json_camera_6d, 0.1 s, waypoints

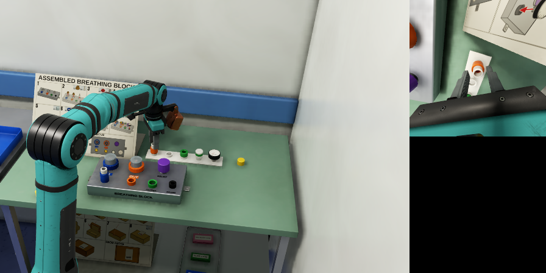R -199 25 1667, -5 82 57, -41 -54 74, 38. Base. Camera 1845, 5 -82 -57
{"arm": {"position": [-0.199, 0.025, 1.667], "rotation": [-0.910, 0.195, -0.367, -0.412, -0.538, 0.735], "gripper": 0.038}, "base": [0.000, 0.000, 0.000]}

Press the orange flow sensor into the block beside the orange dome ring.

{"arm": {"position": [-0.199, 0.031, 1.671], "rotation": [-0.911, 0.195, -0.363, -0.408, -0.544, 0.733], "gripper": 0.038}, "base": [0.000, 0.000, 0.000]}
